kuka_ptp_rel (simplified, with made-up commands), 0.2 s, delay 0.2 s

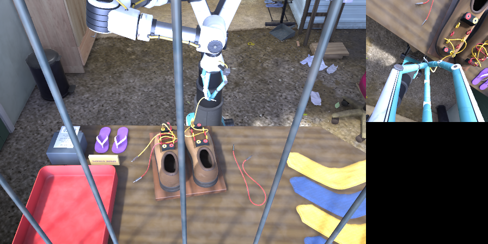R joints 105 40 -107 122 -86 77 -6, 366 -81 985, 0 0 -100, -8 -100 0, 1, tips 0 -5 199, 9 5 199, -5 3 199. Torso joints 397. Base. Camera 1298 -304 1835, -69 8 -72, 14 99 -2

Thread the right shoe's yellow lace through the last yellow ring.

PTP_REL {A1 2.75, A2 6.63, A3 1.40, A4 1.49, A5 2.33, A6 3.51, A7 -2.20}
GRIP(0.0)
